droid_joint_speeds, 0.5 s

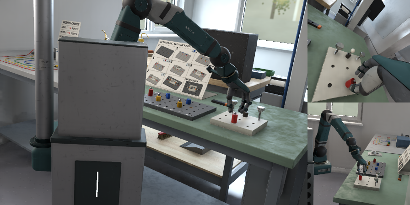R joints 79 9 113 22 0, 176 -511 931, 0 0 -100, 19 -98 0, 29, tips 15 25 125, 21 69 125, 4 69 125. Torso joints 480. Base. Camera -976 -55 1272, 96 -10 -28, -8 -99 9

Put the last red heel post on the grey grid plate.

[0.00, 0.05, 0.05, -0.10, 0.00, 0.99, 0.000, 0.022, 0.000, 0.000, -0.019, 0.000, 0.000, -0.019, 0.000, 0.000, 0.000, 0.000, 0.000]
